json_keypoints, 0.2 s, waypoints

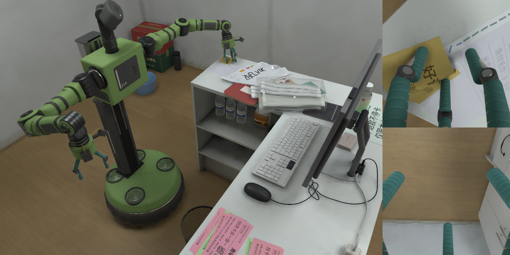R 389 -487 1017, 0 1 -100, 82 57 1, 102. L 310 720 868, 26 -4 -97, 95 -15 26, 53. Camera 1183 -849 1858, -47 58 -66, 81 58 -7
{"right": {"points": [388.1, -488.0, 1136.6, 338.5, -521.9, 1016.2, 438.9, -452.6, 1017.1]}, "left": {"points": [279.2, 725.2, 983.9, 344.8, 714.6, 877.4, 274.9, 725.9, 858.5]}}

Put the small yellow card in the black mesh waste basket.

{"right": {"points": [390.8, -484.1, 1138.5, 341.0, -518.5, 1018.2, 441.4, -449.2, 1018.7]}, "left": {"points": [273.9, 718.8, 995.9, 329.8, 710.0, 886.8, 279.3, 718.0, 873.1]}}
